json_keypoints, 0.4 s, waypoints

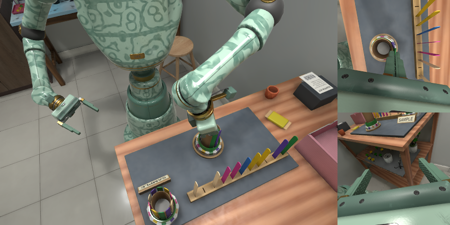R 324 -241 847, 50 80 -33, 83 -55 -6, 110. L 512 226 970, 2 38 -92, 100 -4 1, 0. Base. Camera 803 70 1495, -59 4 -81, 12 99 -4
{"right": {"points": [263.9, -337.1, 886.7, 270.0, -205.4, 851.2, 378.3, -276.8, 843.1]}, "left": {"points": [509.5, 179.9, 1080.7, 522.5, 225.3, 970.0, 502.1, 226.0, 969.7]}, "base": [0.0, 0.0, 0.000]}

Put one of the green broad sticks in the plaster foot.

{"right": {"points": [264.4, -336.9, 886.3, 270.5, -205.2, 850.9, 378.9, -276.6, 842.8]}, "left": {"points": [509.4, 179.9, 1070.7, 522.5, 225.3, 960.0, 502.1, 226.0, 959.7]}}
